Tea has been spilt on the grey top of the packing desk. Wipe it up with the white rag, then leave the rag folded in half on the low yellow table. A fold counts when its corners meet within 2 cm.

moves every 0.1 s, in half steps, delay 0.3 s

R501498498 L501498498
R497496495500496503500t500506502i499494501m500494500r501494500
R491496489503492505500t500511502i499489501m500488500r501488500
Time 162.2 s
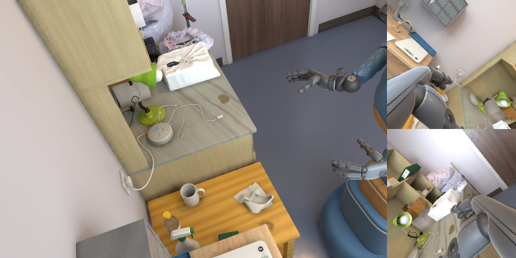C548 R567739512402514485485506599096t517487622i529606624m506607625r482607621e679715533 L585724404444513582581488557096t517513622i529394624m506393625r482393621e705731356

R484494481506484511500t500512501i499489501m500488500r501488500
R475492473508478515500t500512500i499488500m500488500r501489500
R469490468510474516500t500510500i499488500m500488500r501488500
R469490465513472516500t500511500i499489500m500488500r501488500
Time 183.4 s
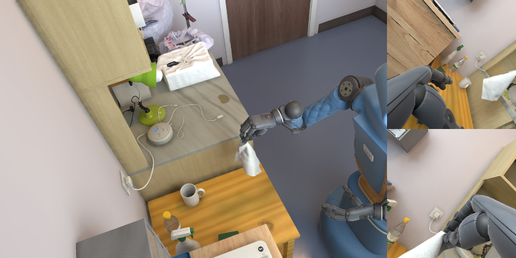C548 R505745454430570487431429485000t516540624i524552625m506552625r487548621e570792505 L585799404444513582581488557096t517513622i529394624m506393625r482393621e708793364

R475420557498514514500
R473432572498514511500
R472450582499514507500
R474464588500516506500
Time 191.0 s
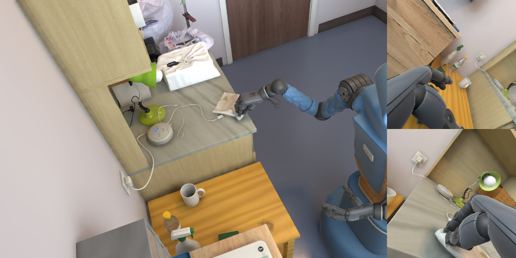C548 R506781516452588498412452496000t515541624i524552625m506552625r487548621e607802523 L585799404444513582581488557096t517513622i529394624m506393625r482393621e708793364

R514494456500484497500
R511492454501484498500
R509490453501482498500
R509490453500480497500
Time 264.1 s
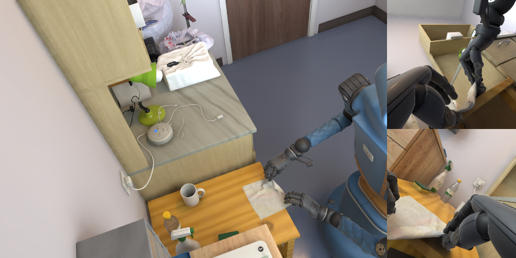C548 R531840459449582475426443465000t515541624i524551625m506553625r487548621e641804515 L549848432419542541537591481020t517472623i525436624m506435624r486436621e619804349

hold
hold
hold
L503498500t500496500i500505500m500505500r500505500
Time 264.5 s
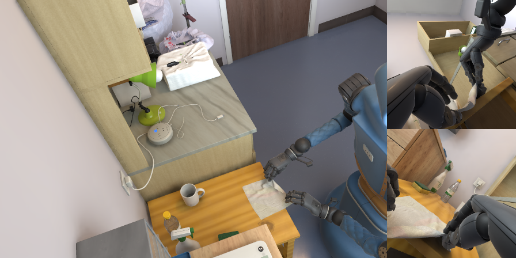C548 R531840459449582475426443465000t515541624i524551625m506553625r487548621e641804515 L550847432419544540540590481022t517473623i525434625m506434625r486434621e619804348

L504498498
L504500498t500496500i500505500m500505500
Lt500496500i500505500m500505500r500505500
L503498500i500505500m500505500r500505500
L504498498t500497500i500505500m500505500r500505500
Lt500496500i499505500m500505500r500505500
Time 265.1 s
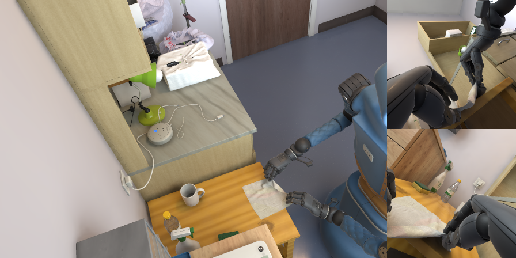C548 R531840459449582475426443465000t515541624i524551625m506553625r487548621e641804515 L550847432419544540540590481013t517469623i525439625m506439625r486439621e620804348

Li499505500m500505500r500505500
Lt500496500i499506500m500506500r500505500
L500498500t500496500i499506499m500506500r500505500
Lm500505500r500505500
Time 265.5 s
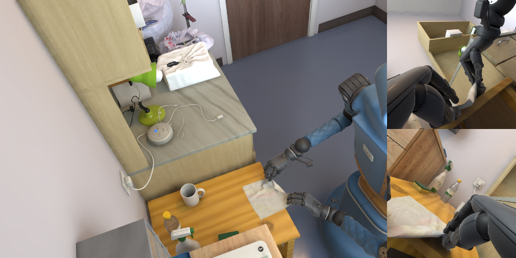C548 R531840459449582475426443465000t515541624i524551625m506553625r487548621e641804515 L551847432419544540540590481003t517465623i524445625m506445625r487445621e620804348

Lt500495500
Lt500493500
Lt501496499i500502499m500502499r500501500
Lt502488496i499507497m500505497
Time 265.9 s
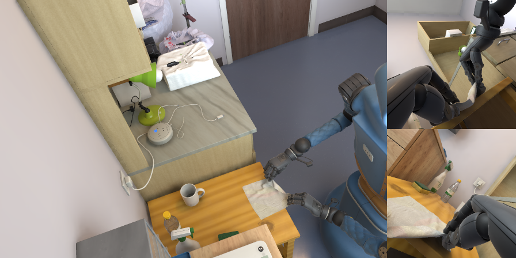C548 R531840459449582475426443465000t515541624i524551625m506553625r487548621e641804515 L550847432419544540540590481000t516463624i524449625m506451626r487451621e620804348

Lt503480492i499512495m500508496
Lt503475490i499515494m500509495
hold
hold
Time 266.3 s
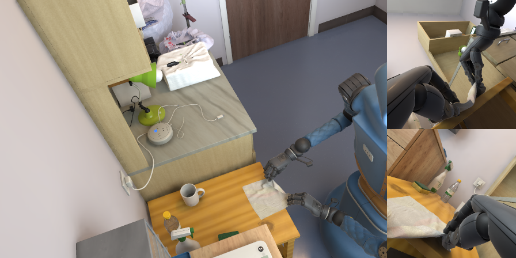C548 R531840459449582475426443465000t515541624i524551625m506553625r487548621e641804515 L550847432419544540539590481000t516462624i524449625m506450626r487452621e620804348

hold
hold
R498494499 L497492497501496496500
R494492498 L493484496503494490500
R493488496501502498500 L487476494507490482500
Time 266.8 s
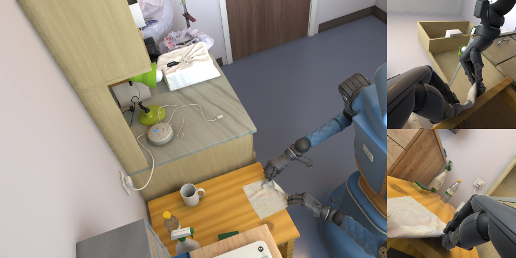C548 R531840459449582475426443465000t515541624i524551625m506553625r487548621e641804515 L550847432419544540539590481000t516462624i524451625m506451626r487452621e620804348

R490486497 L482468493510486477500
R488484495501502498500 L480464493509484474500
R488484495 L478464492511484472500
R488484495501500498500 L477464490511484472500
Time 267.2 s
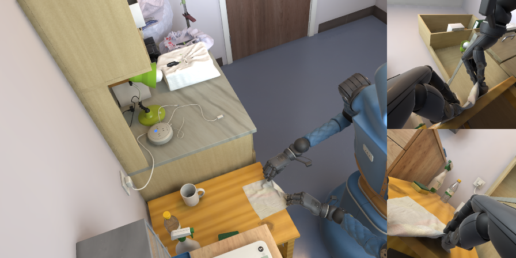C548 R529839458449583476425444465000t515541624i524551625m506553625r487548621e639805514 L548844431422551537550586487000t516462624i524451625m506451626r487452621e621804345

R487484497503502497500 L477464490511484472500
R487484497501502496500 L478466492511486472500
R488486495 L478470492511486472500
R487490494501502498500 L475474492509484471500
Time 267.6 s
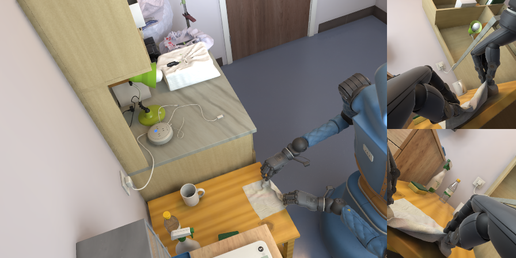C548 R526836458450584477424445465000t515541624i524551625m506553625r487548621e636806513 L543837429430564532568573501000t516462624i524451625m506451626r487452621e623805344

R484492494503502497500 L474480491509484471500
R484494494503502497500 L475486489511484472500
R482498493503502497500 L477490490511484472500
R482502493501502496500 L477496490509484471500
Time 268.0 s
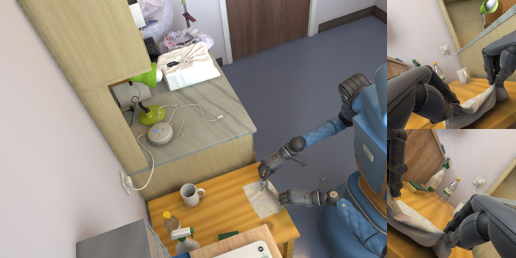C548 R523834457452585479422447466000t515541624i524551625m506553625r487548621e633808511 L538832427443576530582556514000t516462624i524451625m506451626r487452621e620804346

R481504494501504496500 L474502491509484471500e472488521
R478508495 L472510489511484472500e472488521
R477510493503502497500 L472514489511484472500e475490523
R478512492501504496500 L474518491509484471500e475490526
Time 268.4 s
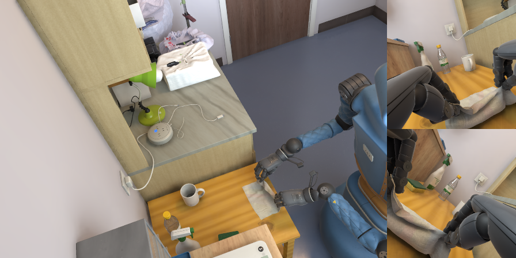C548 R519834455454587481420450466000t515541624i524551625m506553625r487548621e628810507 L532831425457585530589535528000t516462624i524451625m506451626r487452621e615803350

R478514492501504496500 L472520489508484472500e475486526
R477514493503504497500 L471522488509484474500
R477514493503502497500 L472524489511484472500
R478514492501502496500 L475522489509486474500e466478518
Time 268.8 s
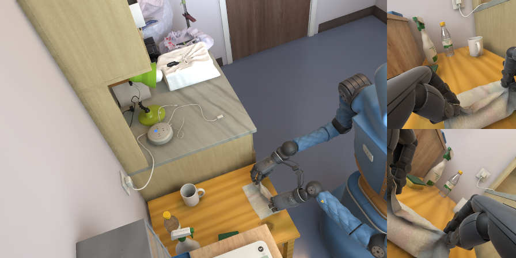C548 R513838454456588483418453468000t515541624i524551625m506553625r487548621e623811503 L526836423473590533590512541000t516462624i524451625m506451626r487452621e610800356

R481510492501504496500e471502491 L479518490508488478500e461472509
R487506494 L485512493506490484500e468474504
R493502499 L491506495503494490500e478482505
R498502499501500498500 Le489490504
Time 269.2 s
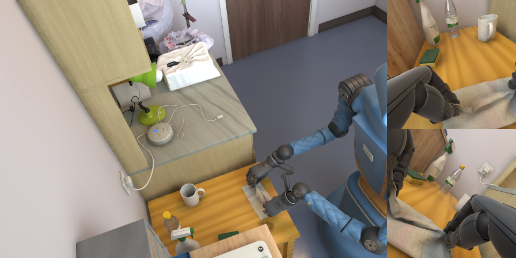C548 R508842452459590485416456469000t515541624i524551625m506553625r487548621e618812500 L521841421487592538585491552000t516462624i524451625m506451626r487452621e603796360

L501496498501500498500
hold
L501498498
hold
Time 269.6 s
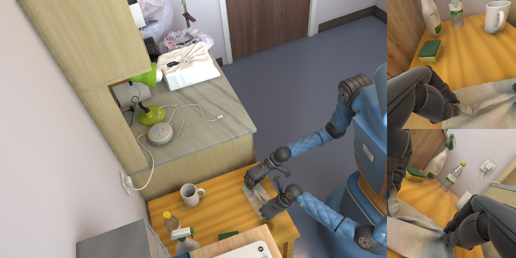C548 R506843452460591486415458469000t515541624i524551625m506553625r487548621e616812500 L519843420492592540582483554000t516462624i524451625m506451626r487452621e601793360

R499498502498500493500t504515494i499493497m500499497r500505501e481498513
R493500502496500486500t502496498i501508500m500510499r499511501
R490500502497498482500t502483499i502517500m500518500r498521501
R490500502497498479500t503481500i502520500m500517500r498518500
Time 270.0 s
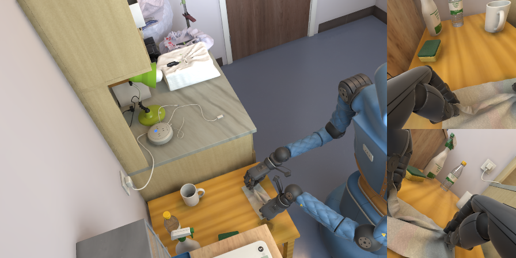C548 R506843452462591485414459469000t515541624i524551625m506553625r487549621e615811501 L519843420493591540582483554000t516462624i524451625m506451626r487452621e601793360

R489500501498498477500t501483500i502517499m500510500r499511499
R489498498500496476500t500493500i501507499r500505499
R491498498500496476500t500499500
R491496498500496479500i500499500
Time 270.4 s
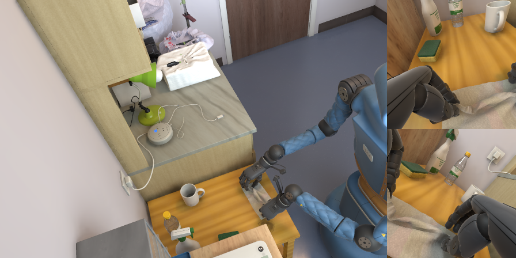C548 R504844452477596483409473469030t517524623i526570625m506571624r485569621e606810504 L519843420493591540582483554000t516462624i524451625m506451626r487452621e600793360

R491496498500496487500
R494496498501498493500
R495496496501498496500
R495496496503498497500
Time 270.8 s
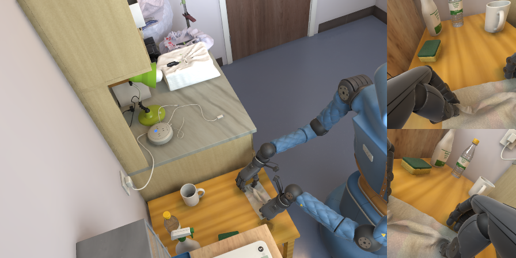C548 R502844452492598482407487466032t517522623i526571624m506571624r485571621e597808504 L519843420493591540582483554000t516462624i524451625m506451626r487452621e600793360

R495498496503498497500
R495494496
R500474497497500503500
R503456500498500509500
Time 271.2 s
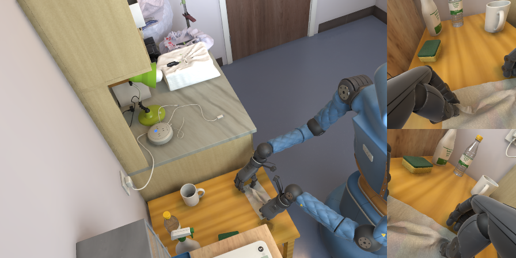C548 R501844451496599484407490465032t517522623i526571624m506571624r485571621e594807504 L519843420493591540582483554000t516462624i524451625m506451626r487452621e600793360

R507446504498502514500
R513442509497502519500
R521438515496500526500
R528436519498498530500
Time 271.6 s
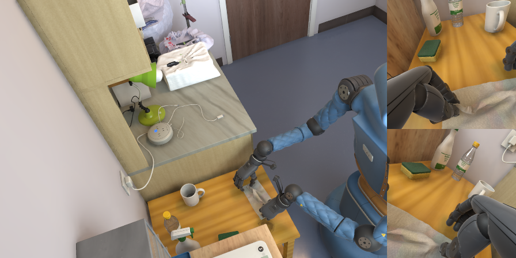C548 R501837451490598482408484465032t517522623i526571624m506571624r485571621e595807505 L519843420493591540582483554000t516462624i524451625m506451626r487452621e600793360

R530438520501498533500
R530442520502500531500
R524456515500500524500
R515470510500500516500
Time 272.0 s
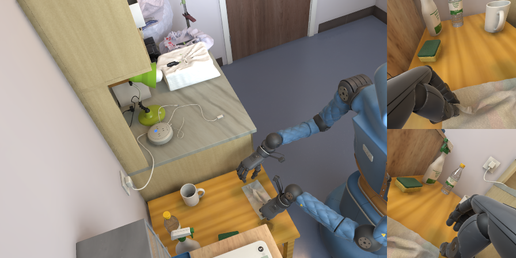C548 R506823455469593481414464465032t517522623i526571624m506571624r485571621e606807512 L519843420493591540582483554000t516462624i524451625m506451626r487452621e601793360

R508484507501500508500
R504492501
hold
hold
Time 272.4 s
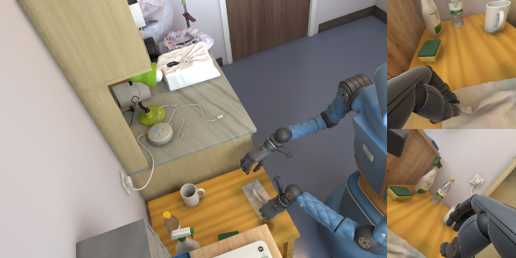C548 R509816458457588481419453465032t517522623i526571624m506571624r485571621e613807514 L519843420493591540582483554000t516462624i524451625m506451626r487452621e600793360

hold
hold
hold
R503498497
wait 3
R491500498501502493500t500505500i500496500m500495500r500496500
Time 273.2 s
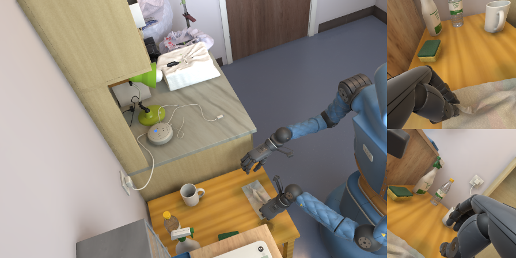C548 R509816458457588481419453465032t517522623i526571624m506571624r485571621e613807514 L519843420493591540582483554000t516462624i524451625m506451626r487452621e600793360

R480504496503506484500
R470510495505510475500i500496500m500495500r500496500
R464512496508512470500t500501500i500499500m500499500r500497500
R460512495509512468500t500508498i500496499m500498499
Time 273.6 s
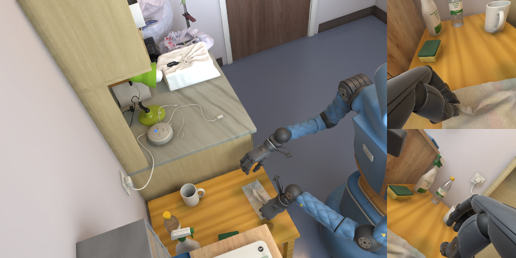C548 R507817458462591483416458466026t517526623i525568625m506568624r486568621e609808512 L519843420493591540582483554000t516462624i524451625m506451626r487452621e600793360

R460514495509512468500t499500500i500499500m500499500
R460514495509512468500t500507498i500496499m500498499
R460514495507512467500t500498501i500500501m500500501
R460514495507512467500t501503500i500499500m500499500
